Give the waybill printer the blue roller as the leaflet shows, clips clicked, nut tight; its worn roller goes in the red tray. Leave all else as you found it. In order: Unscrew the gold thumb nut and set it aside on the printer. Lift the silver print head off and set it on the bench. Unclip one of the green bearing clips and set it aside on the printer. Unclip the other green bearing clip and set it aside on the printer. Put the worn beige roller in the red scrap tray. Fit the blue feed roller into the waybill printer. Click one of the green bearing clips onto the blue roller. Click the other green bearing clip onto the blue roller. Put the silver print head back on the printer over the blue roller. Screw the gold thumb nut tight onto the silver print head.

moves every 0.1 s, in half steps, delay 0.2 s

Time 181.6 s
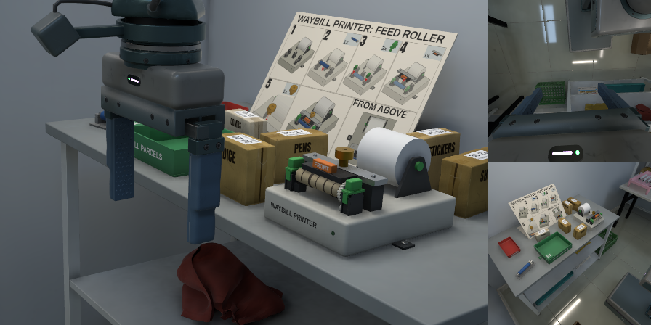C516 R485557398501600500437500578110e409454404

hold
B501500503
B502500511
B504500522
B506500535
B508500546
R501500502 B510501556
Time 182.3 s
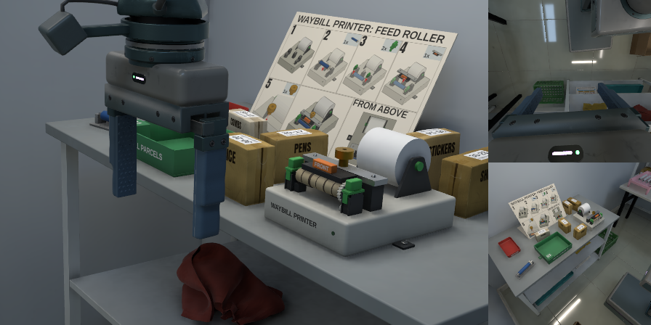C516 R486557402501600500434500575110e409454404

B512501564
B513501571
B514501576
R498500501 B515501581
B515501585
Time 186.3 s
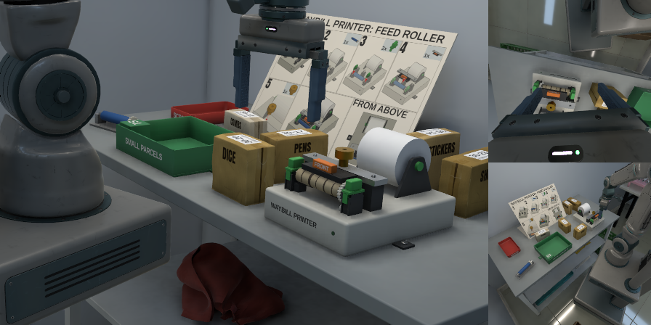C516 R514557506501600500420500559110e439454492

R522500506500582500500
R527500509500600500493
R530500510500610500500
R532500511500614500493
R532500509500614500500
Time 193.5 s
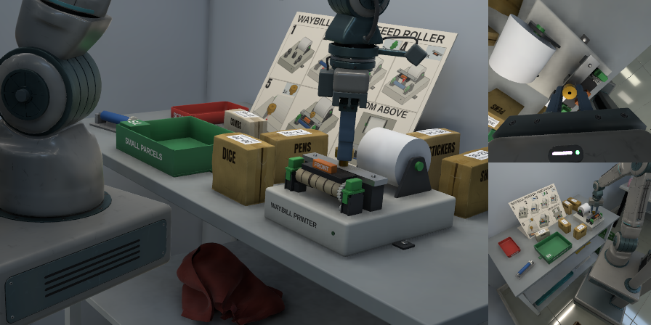C516 R541574514501600500486500401026e474462491

hold
hold
R499500498500504500500
R499500498500518500500
R500500500500538500500
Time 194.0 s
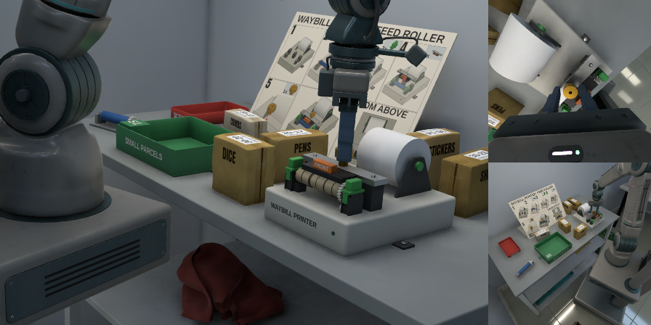C516 R540574514500600500486500401036e475462491

R500500500500574500500
R500500500500606500500
R500500500498624501500
R500500500498628501500
R500500500498628501500
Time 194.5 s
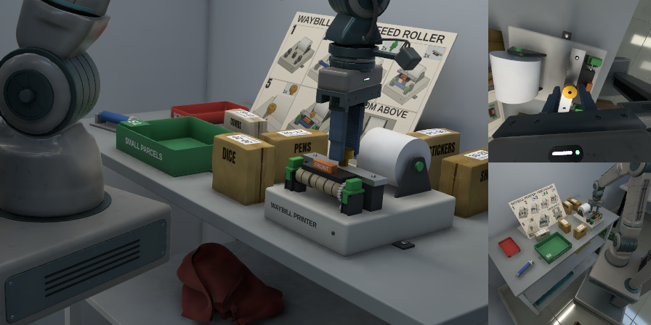C516 R540574514500600501433501426036e474461493

R500500500500628500500
R500500500500628500500e497500510
R500500500498628501500
R499498498498628501500
R501498502498628501500
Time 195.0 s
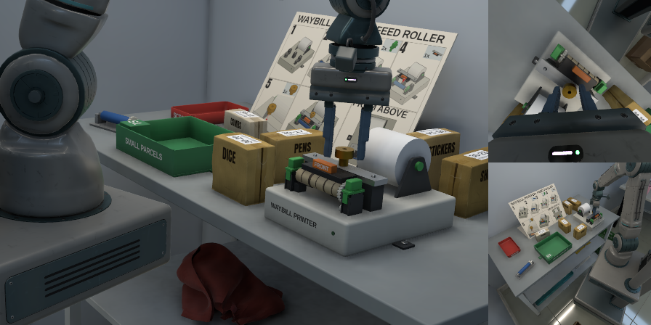C516 R540574514500600500404500528036e473461498

R500500500500628500500
R500500500500628500500
R500500500498628501500
R500500500498628501500
R500500500498628501500
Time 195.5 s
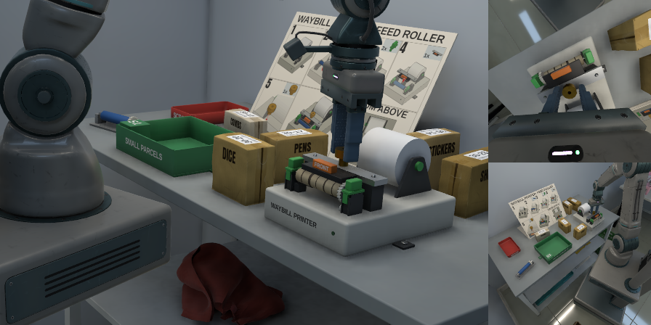C516 R540574514500600501483499599036e473461502

R500500500499628498500
R500500500499628498500
R500500500500628500500
R500500500500628500500
R500500500498628501500e498502512
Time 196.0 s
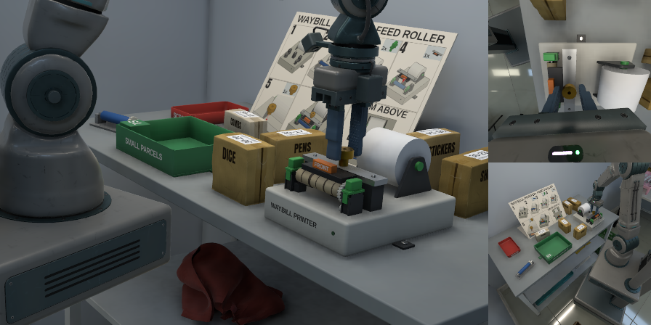C516 R540574514500600500582500558036e472461506

R500500500498628501500
R500500500500622500500
R500500500500592500500
R500500500500558500500
R500500500500530500500
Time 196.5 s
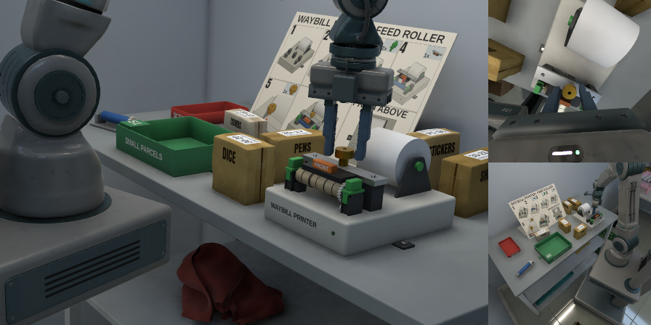C516 R540574514500600501589500455036e471462510

R500500500500514500464
hold
hold
hold
R500500500500496500500
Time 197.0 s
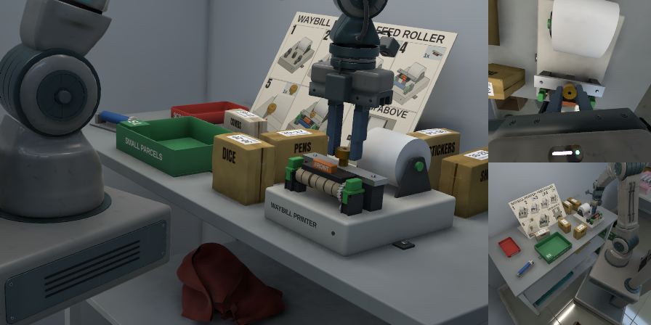C516 R540574514500600501578500438026e471462511

R500500500500482500500
R500500500500462500500
R500500500500426500500
R500500500500394500500
R500500500500376500500
R500500500500372500500
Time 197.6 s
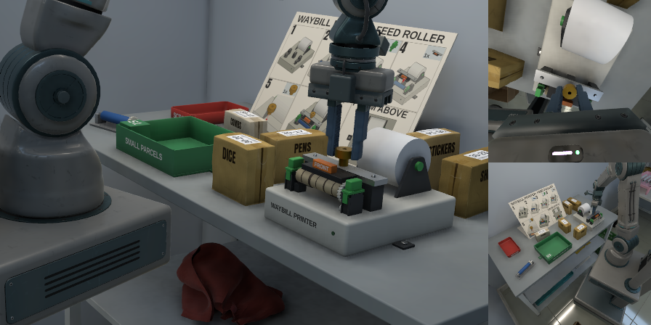C516 R540574514500600500592500461026e471462510

R500500500502372499500
R500500500502372499500
R500500500503372501500
R500500500501372502500
R500500500500372500500
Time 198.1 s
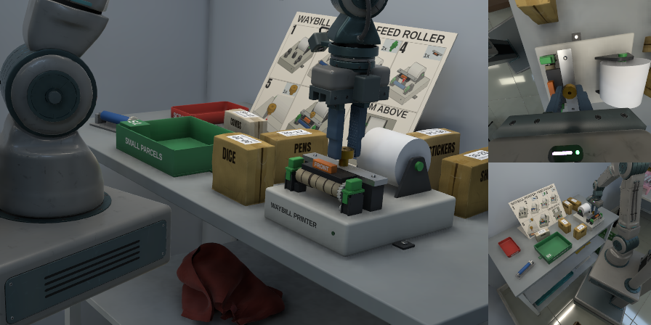C516 R540574514500600500576500565026e472461506

R501500502502372499500
R501500502503372501500
R501500502503372501500
R501500502503372501500
R501500502502372499500
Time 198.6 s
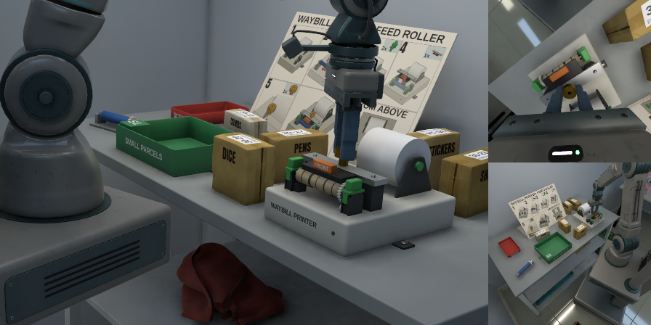C516 R540574514500600500475500597026e472461502

R501500502503372501500e506500476
R501500502503372501500
R501500502503372501500
R501500502501372502500
R501500502501372502500
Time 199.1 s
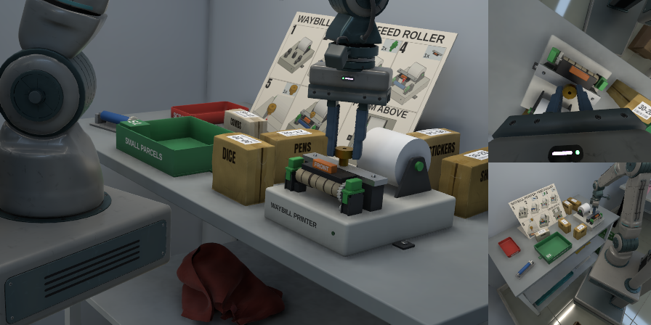C516 R540574514500600500402501520026e473461497

R501500502501370502500
R499500503501372502500
R499500503501378502500
R499500503501404502500
R499500503501436502500
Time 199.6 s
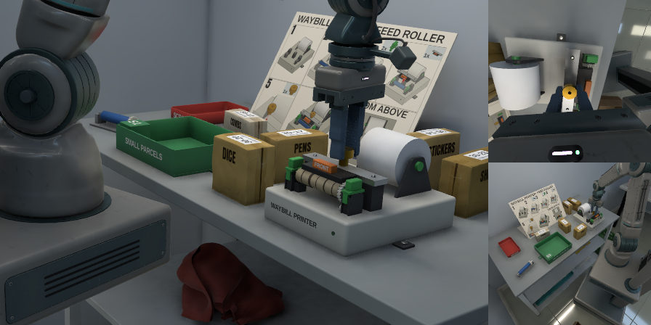C516 R541574514501600500440500420026e474461493

R499500503501470502500
R499500503501490502500
hold
hold
R499500503501500502510
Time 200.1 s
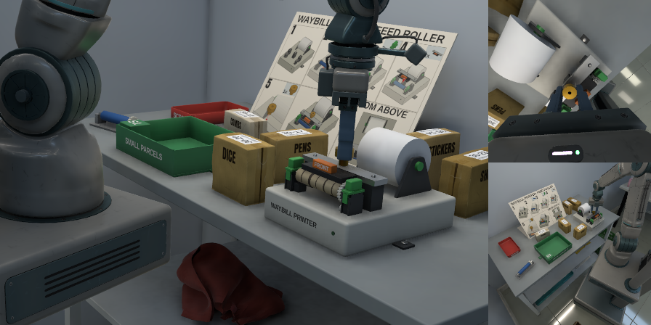C516 R541574514501600500486500401026e474462491

hold
hold
R499500498
R499500498500504500500
R500500500500518500500
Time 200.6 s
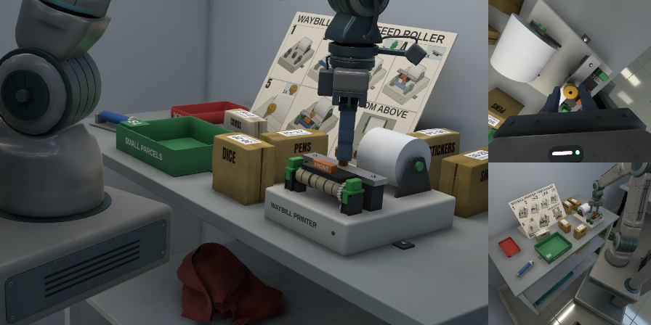C516 R540574514500600500486500401036e474462491

R500500500500540500500
R500500500500576500500
R500500500498606501500
R500500500498622501500
R500500500500628500500
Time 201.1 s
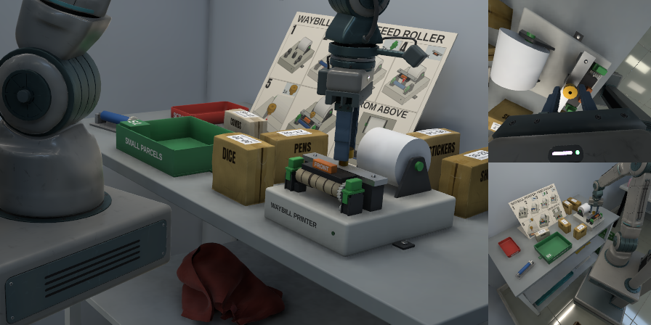C516 R540574514500600500459500409036e474461492

R499500498500628500500
R500500500500628500500
R501500502498628501500
R500500500498628501500
R500498500500628500500e497500510
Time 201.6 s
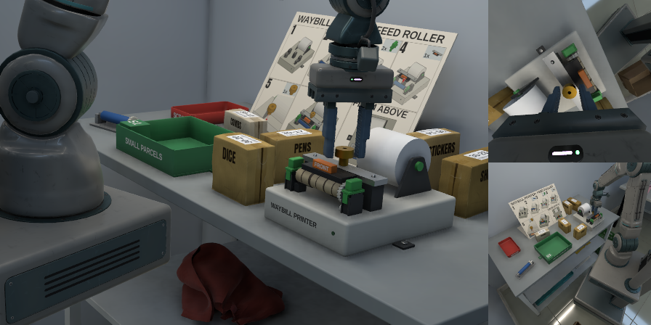C516 R540574514500600500400500495036e473461497

R500498500500628500500
R500500500498628501500
R500500500498628501500
R500500500498628501500
R499500498500628500500
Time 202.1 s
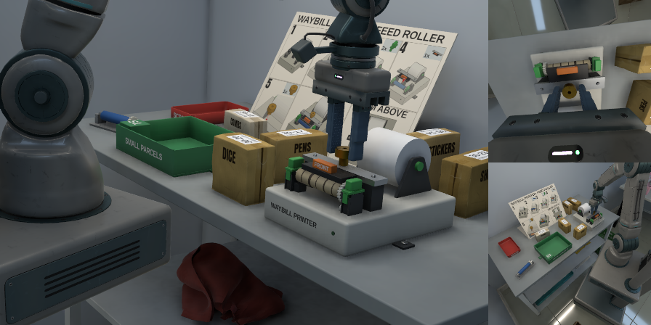C516 R540574514500600500452500588036e473461501

R500500500499628498500
R500500500499628498500
R500500500500628500500
R500500500500628500500
R500500500498628501500
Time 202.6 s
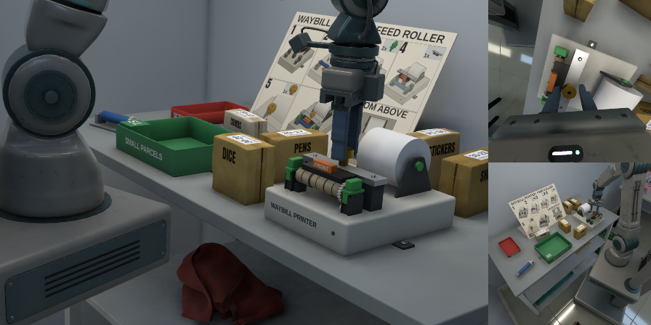C516 R540574514500600500558500582036e472461505

R500500500498628501500
R500500500500628500500e498500512
R500500500500622500500
R500500500500592500500
R500500500500558500500
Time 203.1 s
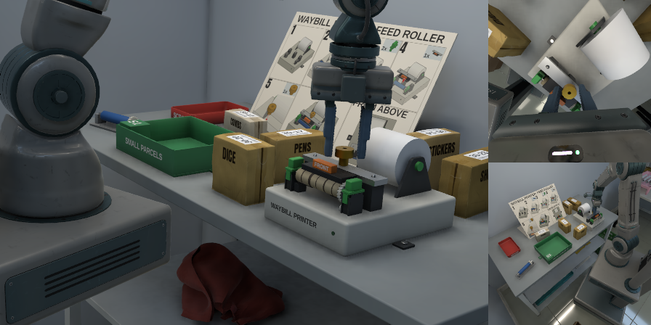C516 R541574514500600500599500483036e471462510

R500500500499530498500
R500500500499514498464
hold
R500500500
hold
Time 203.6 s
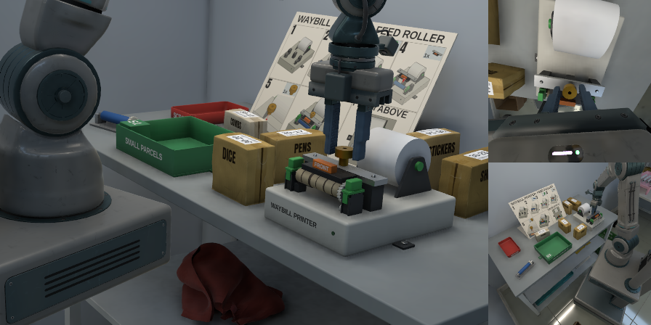C516 R540574514501600500578500438027e471462511

R500500500501496502500
R500500500501482502500
R500500500500462500500
R500500500500426500500
R500500500500394500500
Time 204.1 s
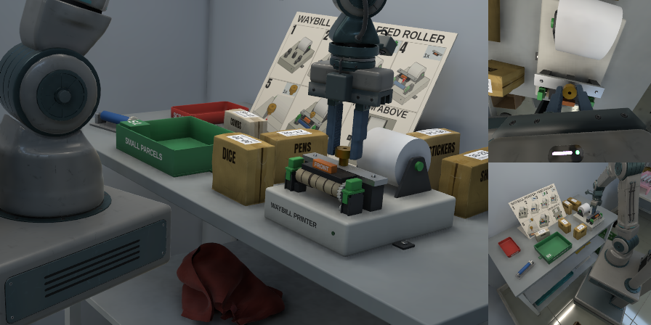C516 R540574514500600500583500444026e471462511

R500500500501376502500
R500500500501372502500
R500500500501372502500
R500500500501372502500
R500500500501372502500
